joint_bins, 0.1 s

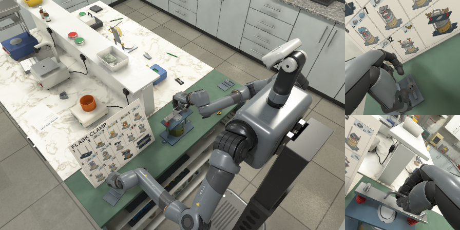R joints 35 21 -65 114 -4 -95 82, 498 51 1119, 16 6 -99, 98 -9 15, 0, tips 17 42 122, 24 51 124, 6 49 123, -14 43 57. L joints -20 51 -3 100 34 -40 25, 446 512 944, 0 0 -100, -98 -21 0, 17, tips 17 -23 107, 26 -70 109, 6 -44 75, -13 -40 67. Torso joints 868. Base. Camera -144 700 2180, 46 -44 -78, -69 -72 0

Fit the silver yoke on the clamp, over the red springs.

128 128 128 127 128 129 128 0 128 128 128 128 128 128 128 128 128 128 128 128 128 128 128 128 128 128 128 46 128 128 128 128 128 128 128 128 128 128 128 128 128 128 128 128
